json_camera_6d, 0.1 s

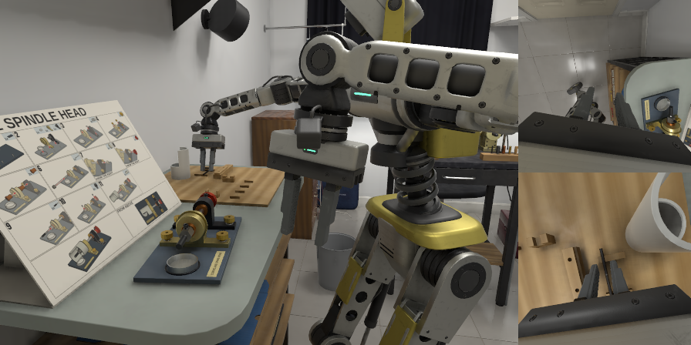R -189 -16 1364, -5 100 -8, -97 -4 22, 21. L 59 73 485, -12 97 23, -85 -22 48, 37. Base. Camera 1229, -2 -97 -26
{"right": {"position": [-0.189, -0.016, 1.364], "rotation": [-0.216, -0.087, -0.973, -0.975, -0.035, 0.220], "gripper": 0.021}, "left": {"position": [0.059, 0.073, 0.485], "rotation": [-0.512, 0.135, -0.848, -0.850, -0.223, 0.477], "gripper": 0.037}, "base": [0.000, 0.000, 0.000]}

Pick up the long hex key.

{"right": {"position": [-0.189, -0.010, 1.365], "rotation": [-0.216, -0.087, -0.973, -0.975, -0.037, 0.220], "gripper": 0.021}, "left": {"position": [0.059, 0.074, 0.485], "rotation": [-0.512, 0.135, -0.848, -0.850, -0.223, 0.477], "gripper": 0.037}, "base": [0.000, 0.000, 0.000]}
